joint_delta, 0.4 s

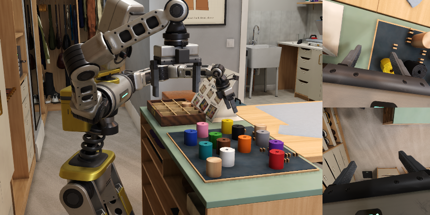R joints 162 50 -139 72 -56 116 -116, 378 -413 390, 0 0 -100, 81 59 0, 110. L joints 97 72 -95 80 -100 73 33, 524 506 113, 36 15 -92, 39 -92 1, 74. Torso joints 424. Base. Camera 532 -1431 602, -18 95 -24, 98 19 -1

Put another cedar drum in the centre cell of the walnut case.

L480332508397469496592500 B500500500
